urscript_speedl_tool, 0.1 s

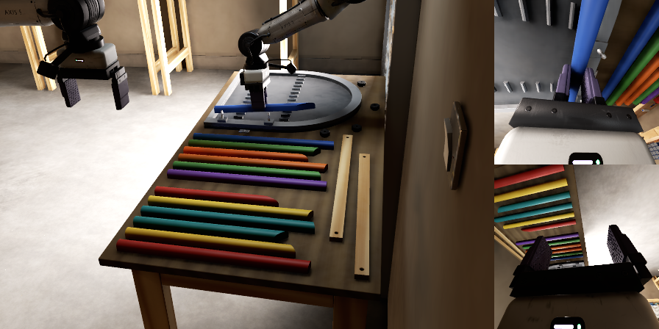R -309 371 910, 0 100 0, -97 0 24, 94. L 3 604 1382, 4 99 -16, -24 -15 -96, 21. Base. Camera 669, -3 50 86, 100 6 0

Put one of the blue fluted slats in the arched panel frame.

speedl(in_tool([0.000, 0.000, 0.000, 0.00, 0.00, 0.00]), a=5) # right
rq_move(0) # right
speedl(in_tool([-0.001, -0.005, 0.021, 0.00, 0.00, 0.00]), a=5) # left
rq_move(255) # left
set_base([0.000, 0.000, 0.00])
